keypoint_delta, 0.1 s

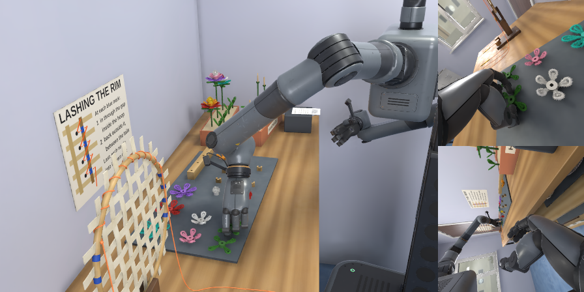R 440 550 1335, -9 -44 -89, -83 53 -18, 50, tips 17 13 124, 27 79 125, 6 80 125, -16 80 121. L 6 624 850, 0 100 1, 9 -1 100, 14, tips 17 -25 108, 26 -67 109, 6 -44 75, -13 -40 67. Base. Camera 1491, -2 41 91, 100 5 0

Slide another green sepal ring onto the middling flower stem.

R500500500504498501496502500t500499500i500500500m500500500r500500500 L500500500500500493501500507t500495500i500505500m500500500r500500499 B500500500
